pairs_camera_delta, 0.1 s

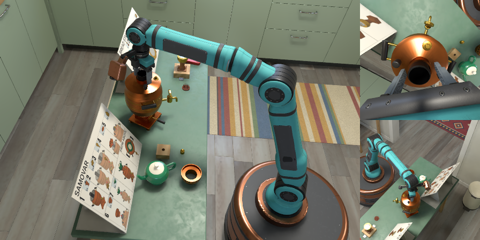R -161 -187 1376, -4 66 75, 72 54 -44, 72. Base. Camera 1194, 4 -66 -75

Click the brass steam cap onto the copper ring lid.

position x=+9 y=-20 z=-26 | base forward=+0 left=+0 turn_left=+0.0
